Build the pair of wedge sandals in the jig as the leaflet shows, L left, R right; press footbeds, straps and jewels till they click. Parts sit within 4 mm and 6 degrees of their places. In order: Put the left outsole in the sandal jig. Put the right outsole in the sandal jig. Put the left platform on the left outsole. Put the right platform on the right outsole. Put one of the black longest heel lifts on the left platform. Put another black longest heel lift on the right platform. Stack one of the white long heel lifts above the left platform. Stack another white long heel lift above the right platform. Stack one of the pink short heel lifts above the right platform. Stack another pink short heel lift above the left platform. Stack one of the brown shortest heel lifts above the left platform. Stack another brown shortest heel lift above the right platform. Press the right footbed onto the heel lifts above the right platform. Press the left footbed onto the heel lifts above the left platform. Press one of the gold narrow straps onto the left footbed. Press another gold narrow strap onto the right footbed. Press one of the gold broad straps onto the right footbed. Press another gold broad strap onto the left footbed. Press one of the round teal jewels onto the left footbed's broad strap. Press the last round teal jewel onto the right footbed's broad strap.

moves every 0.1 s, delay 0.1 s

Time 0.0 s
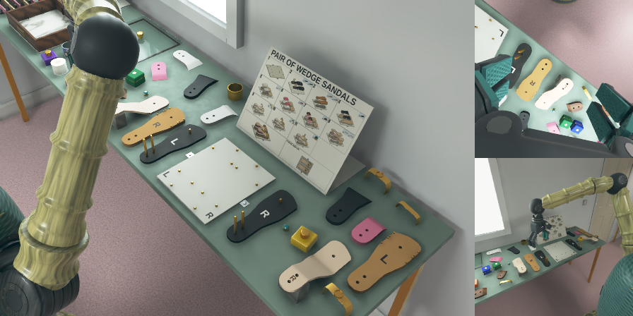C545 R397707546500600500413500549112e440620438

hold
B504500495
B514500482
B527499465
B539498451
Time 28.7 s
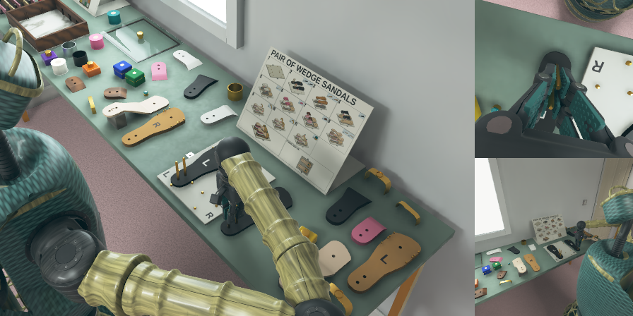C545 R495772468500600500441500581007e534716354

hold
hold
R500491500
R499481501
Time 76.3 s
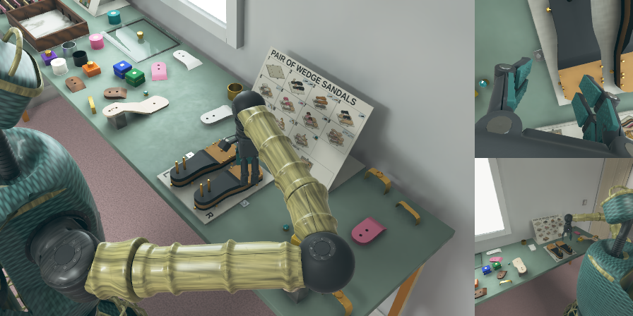C545 R506761500500600500485500599071e540705384

hold
hold
hold
B500500503
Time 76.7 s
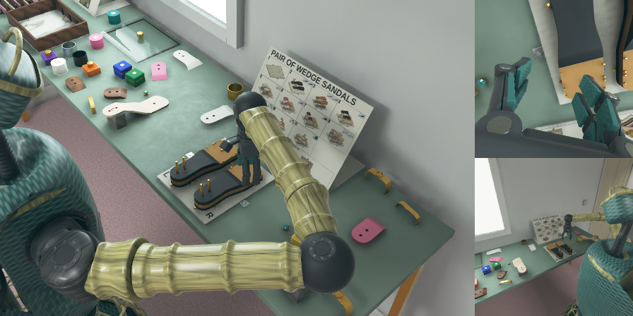C545 R506761500500600500485500599071e540705384

B501500510
B503500522
R499500502 B505500534
B506500545
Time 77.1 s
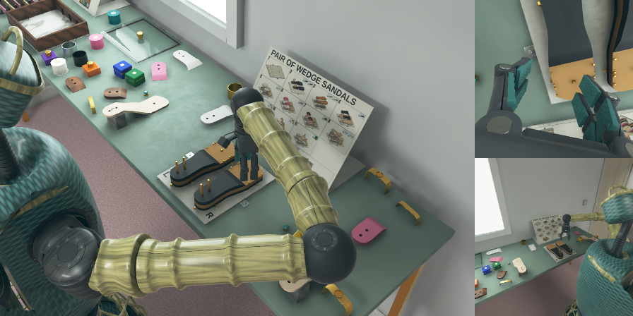C545 R503761509500600500479500598071e543705395

B507500554
R499500501 B508500562
B510501570
R499500501 B511501575
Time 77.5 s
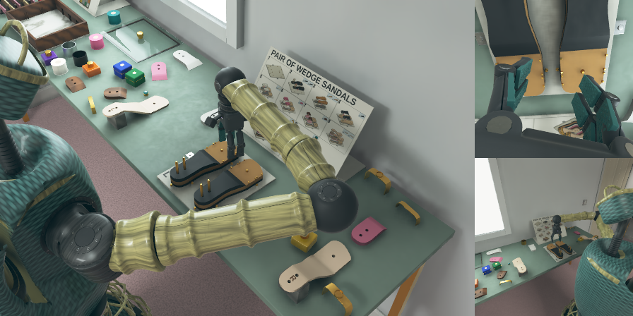C545 R489761535500600500462500593071e549705430

B511501578
B511501580
R499499500 B511501581
R499500501 B511501579
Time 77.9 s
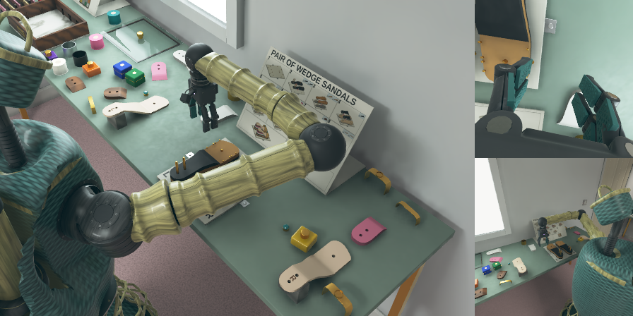C545 R467761561500600500444500583071e548705465

B511501575
B510501569
B509500562
B508500554
